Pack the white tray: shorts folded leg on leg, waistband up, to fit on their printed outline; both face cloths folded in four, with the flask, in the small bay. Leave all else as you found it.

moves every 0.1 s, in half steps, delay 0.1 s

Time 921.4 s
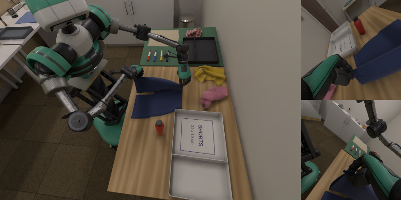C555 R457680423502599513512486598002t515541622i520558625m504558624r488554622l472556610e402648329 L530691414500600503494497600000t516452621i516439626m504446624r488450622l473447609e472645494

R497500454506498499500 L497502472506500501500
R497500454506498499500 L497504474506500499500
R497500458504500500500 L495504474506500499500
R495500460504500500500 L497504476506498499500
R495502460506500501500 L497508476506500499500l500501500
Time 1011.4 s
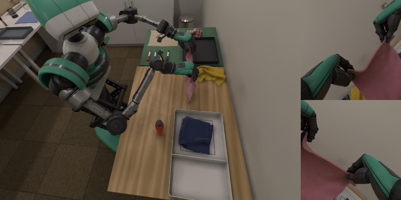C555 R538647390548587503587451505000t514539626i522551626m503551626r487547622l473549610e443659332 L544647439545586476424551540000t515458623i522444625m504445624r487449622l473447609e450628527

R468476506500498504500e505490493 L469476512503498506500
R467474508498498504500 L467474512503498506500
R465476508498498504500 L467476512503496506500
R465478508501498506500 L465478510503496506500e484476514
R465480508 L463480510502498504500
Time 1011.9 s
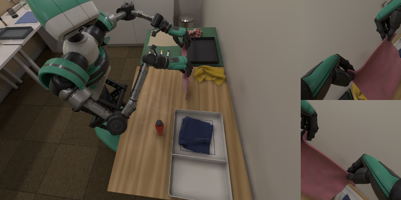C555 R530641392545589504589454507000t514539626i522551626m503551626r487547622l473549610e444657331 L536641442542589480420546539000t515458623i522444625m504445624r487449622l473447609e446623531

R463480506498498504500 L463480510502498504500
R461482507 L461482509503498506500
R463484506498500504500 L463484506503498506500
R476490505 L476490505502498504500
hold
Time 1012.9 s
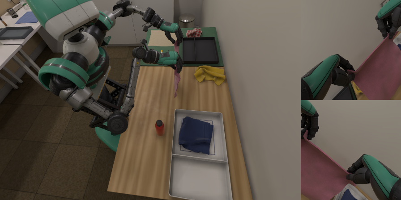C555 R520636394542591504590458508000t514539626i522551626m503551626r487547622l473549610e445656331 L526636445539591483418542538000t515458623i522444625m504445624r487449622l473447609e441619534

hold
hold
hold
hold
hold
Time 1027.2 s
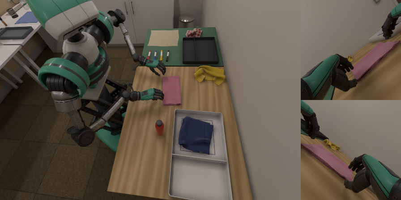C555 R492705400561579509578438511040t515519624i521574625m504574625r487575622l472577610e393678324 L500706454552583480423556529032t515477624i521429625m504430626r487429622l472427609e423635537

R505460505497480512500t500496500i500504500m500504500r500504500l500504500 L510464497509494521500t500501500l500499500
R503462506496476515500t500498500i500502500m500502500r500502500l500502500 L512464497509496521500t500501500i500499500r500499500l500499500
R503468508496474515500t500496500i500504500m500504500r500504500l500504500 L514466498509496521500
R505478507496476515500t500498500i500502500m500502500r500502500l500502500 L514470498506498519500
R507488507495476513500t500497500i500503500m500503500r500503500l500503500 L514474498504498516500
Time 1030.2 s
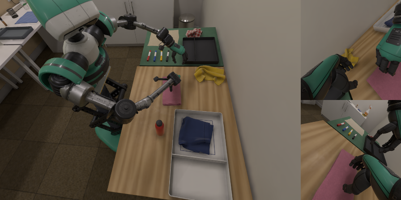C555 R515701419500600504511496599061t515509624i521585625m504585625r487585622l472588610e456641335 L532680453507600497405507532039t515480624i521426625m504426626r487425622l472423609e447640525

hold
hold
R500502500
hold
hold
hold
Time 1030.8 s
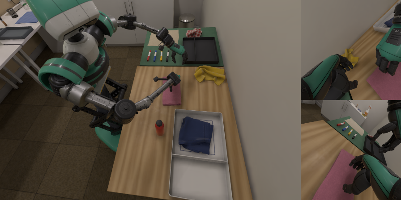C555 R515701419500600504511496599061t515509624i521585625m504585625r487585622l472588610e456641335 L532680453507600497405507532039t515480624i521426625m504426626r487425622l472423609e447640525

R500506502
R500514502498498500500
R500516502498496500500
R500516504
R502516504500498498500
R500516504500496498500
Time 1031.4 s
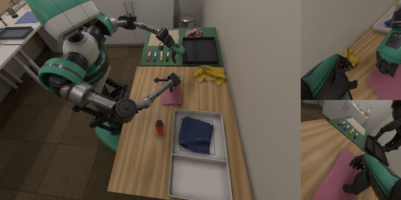C555 R515705419500600503510497599061t515509624i521585625m504585625r487585622l472588610e456642337 L532680453507600497405507532039t515480624i521426625m504426626r487425622l472423609e447640525

R500516502498496500500 L500500500
R500516502
R500514504500498500500
R500516504500496500500
R500516504
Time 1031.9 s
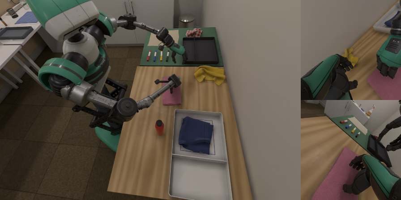C555 R515709420500600502507498600061t515509624i521585625m504585625r487585622l472588610e456644340 L532680453507600497405507532039t515480624i521426625m504426626r487425622l472423609e447640525

R500514502500498500500
R500508502
hold
hold
hold
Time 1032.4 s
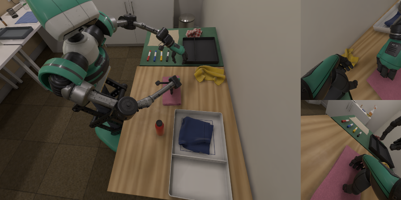C555 R515712421500600502505498600061t515509624i521585625m504585625r487585622l472588610e456646342 L532680453507600497405507532039t515480624i521426625m504426626r487425622l472423609e447640525

R500500500
R500504500
R500506500
R500506500
R500506500
R500506500i499501500m500501500
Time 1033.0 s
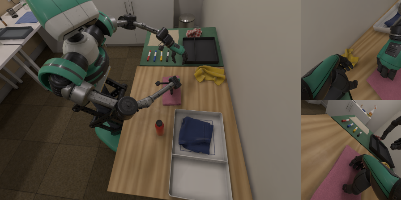C555 R515713421500600502505498600061t515508624i521585625m504585625r487585622l472588610e456646343 L532680453507600497405508532039t515480624i521426625m504426626r487425622l472423609e447640525

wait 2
R500506500t500504500i500498500m500499500r500495500l500496500
Rt500509500i500495500m500498500r500494500l500493500
Rt501515499i500493500m500497500
Rt501515499i500493500m500496500r500497500l500497499
Rt501515498i500492499m500494499r500496500l500497500
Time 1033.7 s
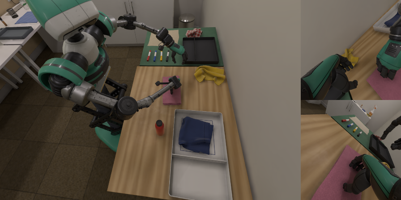C555 R516713421500600502505498600050t515517624i521581625m504583625r487580622l472581610e456646343 L532680453507600497405507532039t515480624i521426625m504426626r487425622l472423609e447640525

R498506498498500500500t500508499m500494500r500495500l500495500
Rt500503500i500495500r500494500l500495500
R500506498t500499501m500497501r500494500l500495500
Rt500498501r500497500
Rt500496501i500499500r500501500l500501500
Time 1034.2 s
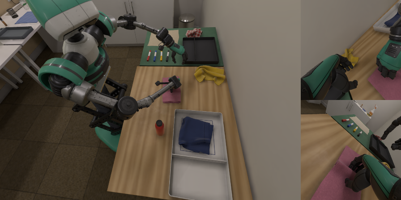C555 R516713421500600502505498600035t515525623i521575625m504576625r487573622l472575609e456646343 L532680453507600497405507532039t515480624i521426625m504426626r487425622l472423609e447640525

R500508496t500497501m500500501r500501500l500501500
Rt500493501m500498500r500502500l500503500
Rt500497501m500499500r500499500l500499500
Rt500504500i500497500r500497500l500496500
Rt501511498i500494499m500497499
Rt501515496i500491498m500496499r500497500
R500506498t501515496i500492498m500495499r500497500l500498500
Ri500494499l500498500
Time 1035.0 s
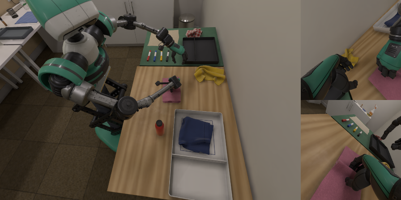C555 R516713421500600502505498600025t516531622i521570624m504573624r487570622l472572609e456646343 L532680453507600497405507532039t515480624i521426625m504426626r487425622l472423609e447640525

R500506498t500506499i500495500m500497500r500497500l500497500
Rm500497500
Rt500505499i500495499m500497500r500497500l500497500
Rt500503499i500495499m500497500
R500508496t500505499i500494499m500497500r500497500l500497500
Rm500497500
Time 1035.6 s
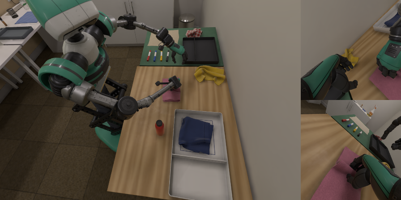C555 R516713421500600502505498600011t516539621i521564624m504567624r487564622l472566609e456646343 L532680453507600497405508532039t515480624i521426625m504426626r487425622l472423609e447640525

Rt500506498
Rt500506498i500494499m500497500r500498500l500499500
Rl500499500
Rt500506498m500497500
Rt500507498i500493499r500499500l500498500
Rm500497500
Rr500499500
Rt500508497i499492498m500496499r500498500l500499500
Rt500509497l500499500
hold
R500508496l500499500
Rm500497499r500499500
Rt501509497l500499500
hold
hold
Ri500492498m500497500r500499500
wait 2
R500500498t501510497i500491498m500497499r500499500l500499500
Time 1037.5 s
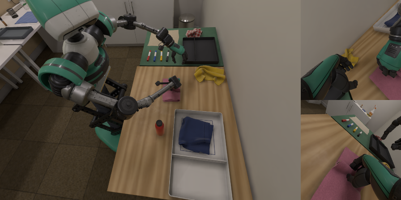C555 R516713421500600502505498600008t516540622i521563625m504563625r487560622l473561609e456646343 L532680453507600497405508532039t515480624i521426625m504426626r487425622l472423609e447640525

R500498496498498500500
R499494494i500491497m500496499r500498500
R500488496t501511496i500490497l500499500
R498480498
R498472498500502500500l500499500
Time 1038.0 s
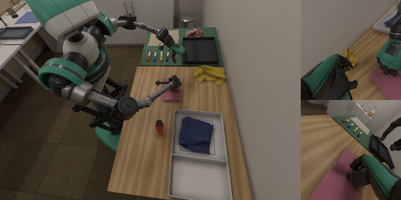C555 R515711421500600501504499600007t516540623i521562625m504562625r487558622l473560609e456645342 L532680453507600497405507532039t515480624i521426625m504426626r487425622l472423609e447640525

R500464498m501496499
R502460498500504500500
R500454500500504502500r500499499
R500450498500506502500l500499500
R500446498500508500500
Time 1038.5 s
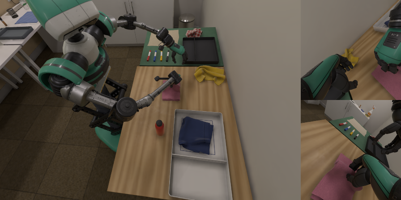C555 R515700420500600501508499600007t516540623i521562625m504562625r487557621l473559609e457641338 L532680453507600497405507532039t515480624i521426625m504426626r487425622l472423609e447640525

R500446498500508500500e506470483
R500448498500508500500
R502450500500508500500t501512496
R502456498500508500500
R502460496500510500500
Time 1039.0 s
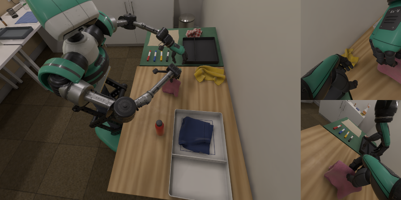C555 R516686420500600501516499599006t516540623i522562625m505562625r487557621l473559609e457634334 L532680453507600497405507532039t515480624i521426625m504426626r487425622l472423609e447640525

R500464496500510500500i499490497r500499500
R499466494500512502500m500495498
R501470490500516500500
R500470486500518500500
R498470484500522500500t502512495l500499500
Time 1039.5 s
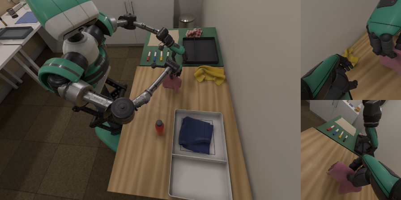C555 R516678418500600501528499596006t515540623i521562626m504562625r487556621l473559609e457630329 L532680453507600497405507532039t515480624i521426625m504426626r487425622l472423609e447640525

R500470480500524500500e493476473
R499472478500526500500i499490497e493474473
R499472476500528500500
R499472474498530500500
R501472472498530500500
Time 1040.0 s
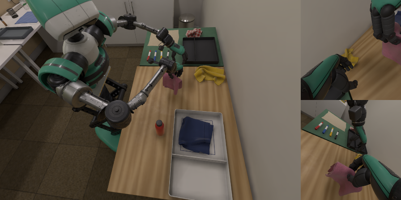C555 R516670412501600501551499586006t513540623i521561625m504562625r487556621l473558609e454625322 L532680453507600497405507532039t515480624i521426625m504426626r487425622l472423609e447640525

R500474470500532500500
R498476468500534500500
R498476468498534500500
R498476468498534500500
R500476468500534500500
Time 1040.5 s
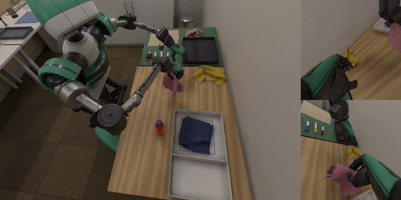C555 R515664403501600500574499567006t512540623i521560625m504562625r487556621l473558609e451621316 L532680453507600497405507532039t515480624i521426625m504426626r487425622l472423609e447640525

R500476468500534500500
R498478468498534502500e492480487
R498480468498534502500e493480489
R500480470500532500500e493484491
R501478472500530500500
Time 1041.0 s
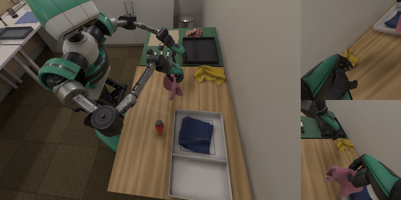C555 R516658395500600500591500541006t511540623i521559625m505562625r487556621l473558609e448616312 L532680453507600497405508532039t515480624i521426625m504426626r487425622l472423609e447640525

R499482472498528500500
R499482474498528500500t506513496
R499484476500526500500
R499484478500524500500
R500486482498520500500r500499500
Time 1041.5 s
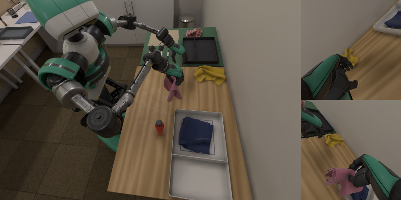C555 R515654388500600500598500517006t510540623i521559625m505562625r487556621l473558609e447614310 L532680453507600497405507532039t515480624i521426625m504426626r487425622l472423609e447640525

R500486486498516500500
R499492492500510500500i500492497
Rm500494498
hold
hold
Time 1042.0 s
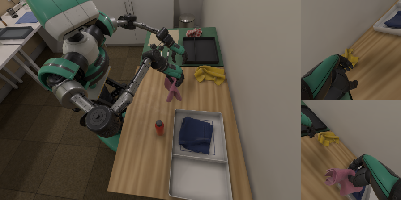C555 R515652386500600500600500510005t510540623i522559625m505562625r487556622l473558609e446613310 L532680453507600497405507532039t515480624i521426625m504426626r487425622l472423609e447640525

Rt507514495
R500498500
hold
hold
hold
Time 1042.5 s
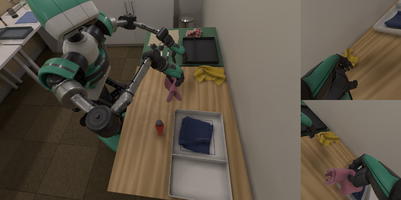C555 R515652386500600500600500510005t510540623i522559625m505562625r487556622l473558609e447613310 L532680453507600497405507532039t515480624i521426625m504426626r487425622l472423609e447640525

hold
hold
B500498500
B500490500
B501476500
B501462500
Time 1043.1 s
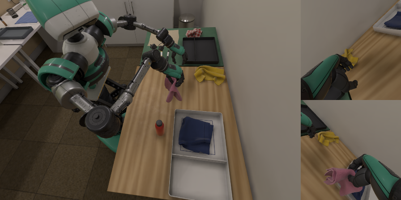C555 R515652384500600499600500510005t510540623i522559625m505562625r487556622l473558609e446613308 L531680451507600497405508532039t515480624i521426625m504426626r487425622l472423609e447640524

B501456500
B501458500
B501468500
B500484500
hold
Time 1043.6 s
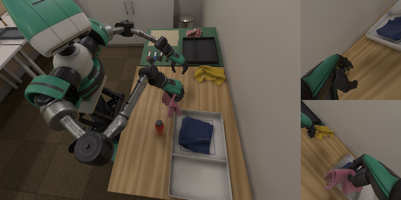C555 R512652362500600500600500510005t510540623i522559625m505562625r487556622l473558609e444613287 L529680429507600498405507532039t515480624i521426625m504426626r487425622l472423609e444640503

hold
hold
hold
hold
hold
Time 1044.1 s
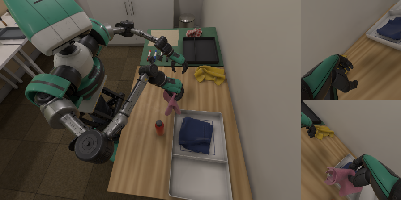C555 R512652363500600500600500510005t510540623i522559625m505562625r487556622l473558609e444613288 L529680430507600498405507532039t515480624i521426625m504426626r487425622l472423609e444640503

hold
hold
hold
hold
hold
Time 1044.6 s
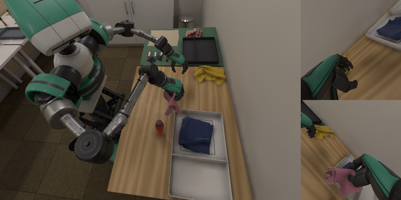C555 R512652364500600500600500510005t510540623i522559625m505562625r487556622l473558609e444613288 L529680431507600497405507532039t515480624i521426625m504426626r487425622l472423609e444640503

R502498484500502500500
R506496467500504500500
R508494453500506500500
R511494444500508500500
R513494438500508500500
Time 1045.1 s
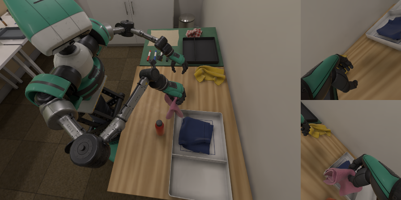C555 R514651356500600500600500507005t510540623i522559625m505562625r487556622l473558609e441614285 L529680431507600497405507532039t515480624i521426625m504426626r487425622l472423609e444640503

R512496434500508500500
R510494430500508500500
R508494431500508500500e467494474
R504496429500508500500
R500498430500508500500
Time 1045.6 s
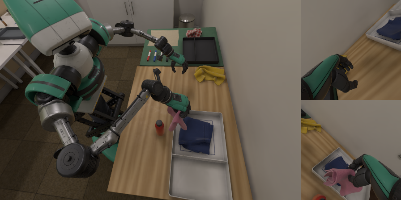C555 R516650336500600500600500499005t510540623i522558625m505562625r487556622l473558609e431613277 L529680431507600497405507532039t515480624i521426625m504426626r487425622l472423609e444640503

R493500428500506500500
R487502427500506500500
R483508422500506500500
R478512418500506500500
R476514414500506500500
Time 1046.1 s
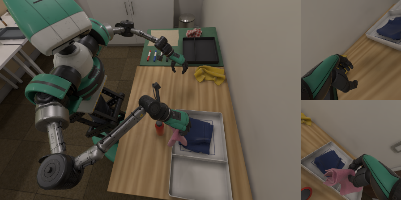C555 R513652316500600500600500493005t509540623i522558625m505562625r487556622l473558609e418615269 L529680431507600497405507532039t515480624i521426625m504426626r487425622l472423609e444640503

R474516415
R472518421500504502500
R473520429500506502500
R475522439
R476522449498504500500
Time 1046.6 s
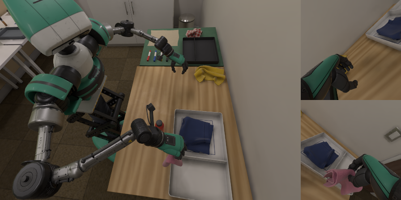C555 R506657296500600500599500490005t509540623i522558625m505562625r487556622l473558609e403615265 L529680431507600497405507532039t515480624i521426625m504426626r487425622l472423609e444640503

R479524460500504500500
R480528468500504500500
R479534474500504500500
R479534476
R480536480500502500500
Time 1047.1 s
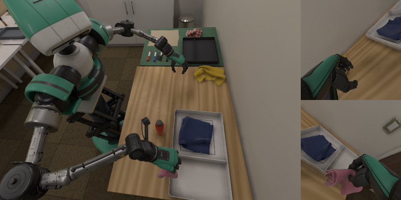C555 R500665287500600500599500487005t509540623i522558625m505562625r487556622l473558609e395615264 L529680431507600497405507532039t515480624i521426625m504426626r487425622l472423609e444640503

R480534482500504500500
R482532484
R486524488
R493514493
hold
